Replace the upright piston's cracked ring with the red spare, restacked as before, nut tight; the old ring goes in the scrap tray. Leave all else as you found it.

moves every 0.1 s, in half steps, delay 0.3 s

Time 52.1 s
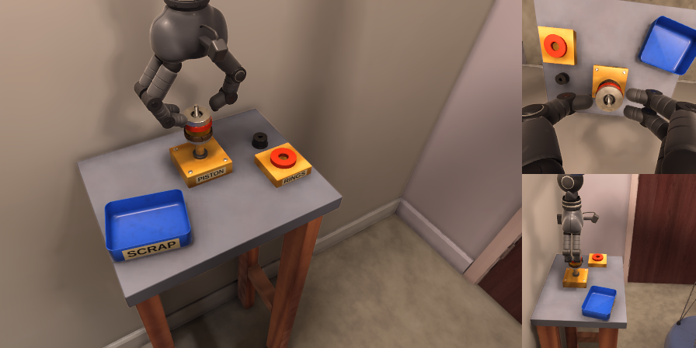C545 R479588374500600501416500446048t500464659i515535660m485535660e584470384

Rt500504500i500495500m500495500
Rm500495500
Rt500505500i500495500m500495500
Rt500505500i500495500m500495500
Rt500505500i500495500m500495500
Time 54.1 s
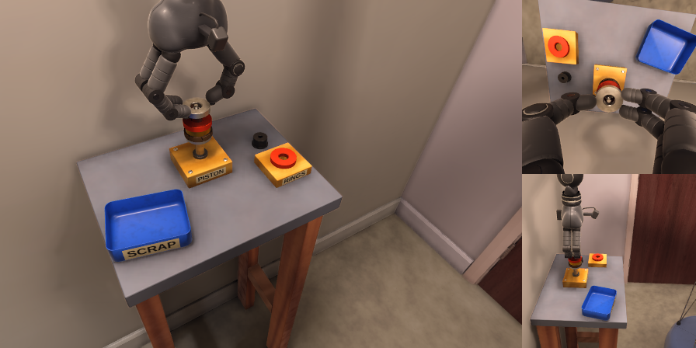C545 R479582374499600500416500445035t500469659i515527660m485527661e585468384

R537520557499490499500e526508522
R541538561500490500500e529522530
R545552566501490499500e530532535
R541562561500490500500e526538533
R535570556501490501500
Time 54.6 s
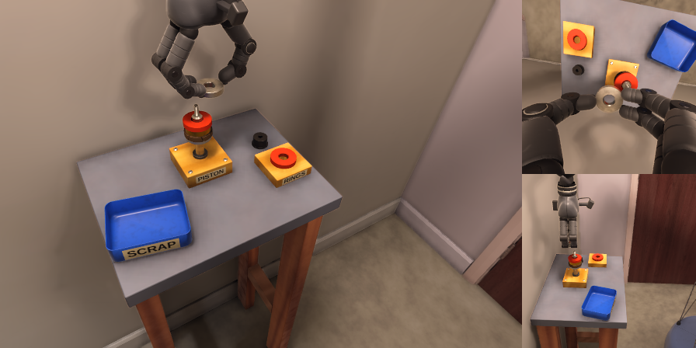C545 R485580384500600500420500440035t500469659i515527660m485527660e591465387

R532578545503490500500
R525578535500490500500e508562532
R516572521500490500500e505572532
R509562508501492501500
R503542500
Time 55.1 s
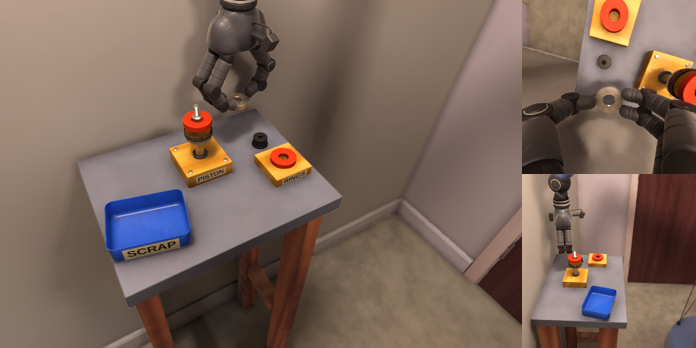C545 R495599401500600500426500433035t500469659i515527660m485527660e599475396

R501524499
R500510497
hold
R500496497
hold
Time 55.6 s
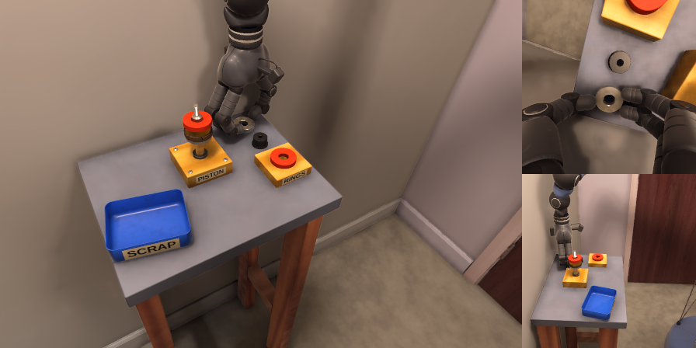C545 R498615404500600500430500429035t500469659i515527660m485527660e600487401

Rt500504498i500497499m500496498
Rt500501500i500499500m500499500
Rt500499500i500501500m500501500
Rt500498500i500502500m500502500
R500494497t500496500i500504500m500504500
R500482497500498500500t500494500i500507500m500507500
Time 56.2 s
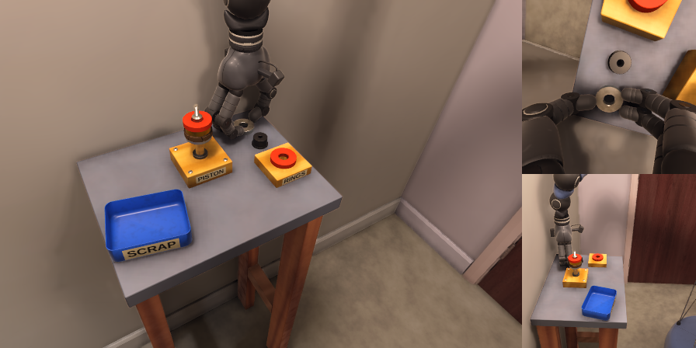C545 R498615404499600500430500429035t500469659i515527660m485528661e600488401

R500466497500494500500t500496500
R500450494501494499500
R496436490501494499500
R490422482500494500500e494458480
R484416471500494500500e490454476
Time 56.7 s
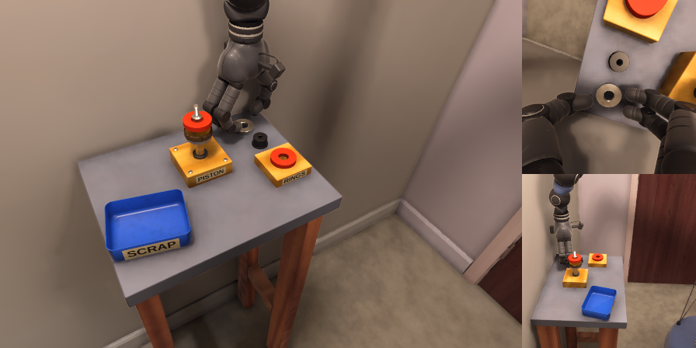C545 R498610404499600500432500427047t500464659i515534660m485534661e600486401

R476416458500494500500e480458472
R469424448499496499500
R463434440499496499500
R458444434501494499500
R456458430500494500500
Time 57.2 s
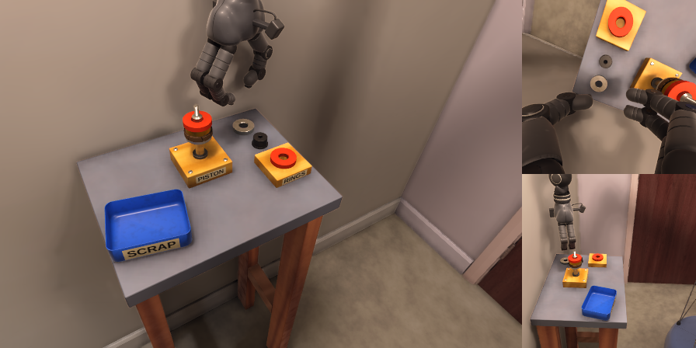C545 R493589397499600500436500423048t500464659i515535660m485535661e600473395

R459472430500494500500e455488468
R466486443500494500500e460492473
R474498452500494500500
R484514471500494500500
R493528485500494500500
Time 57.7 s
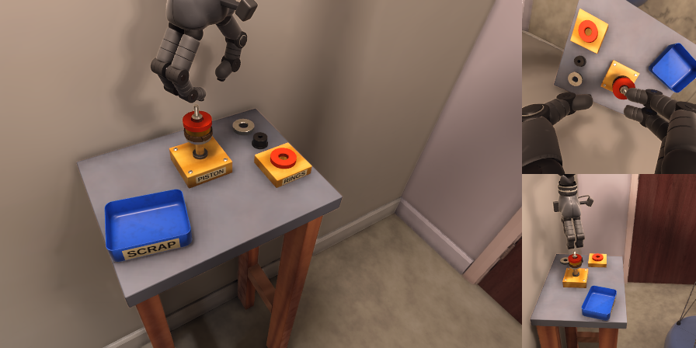C545 R482578379500600501440500420049t500464659i515535660m485535661e590466386

R498542493
R500548497499496501500
R500542497500494500500
R501530496500494500500
R501514496e494508500
